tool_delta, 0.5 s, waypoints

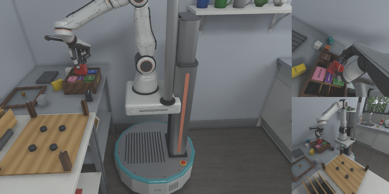R -427 507 1147, -1 100 1, 15 -1 99, 35, tips 22 38 176, 34 94 178, 9 94 178, -14 60 80, -31 59 72. Base. Camera 1441, -1 55 83, 100 1 0

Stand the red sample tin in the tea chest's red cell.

R436433504501499479485t502521495i498490497m499490497r500500500l501500501 B500500500
